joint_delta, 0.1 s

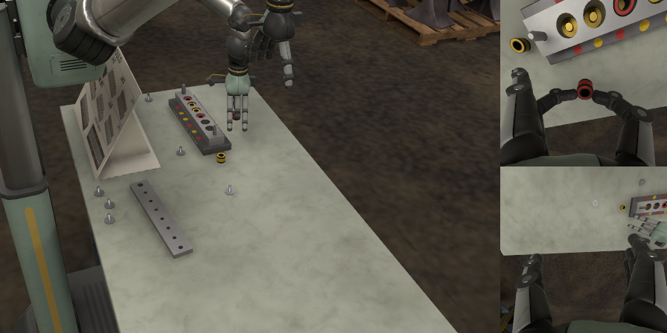R joints -36 138 48 111 -76 35 59, 486 -275 417, 0 0 -100, 0 100 0, 126, tips 0 -75 145, 23 74 147, 0 74 147, -23 74 147. L joints 83 13 -105 80 -72 -4 45, 542 47 93, 1 0 -100, 37 93 0, 19, tips 0 21 129, 23 -88 141, 0 -16 131, -23 -88 140. Torso joints 879. Base. Camera -77 -1306 1008, 36 71 -60, 91 -41 6

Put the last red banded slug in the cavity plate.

L518510496542495506436486t500496498i500498498m500507496r500499499 B500500500
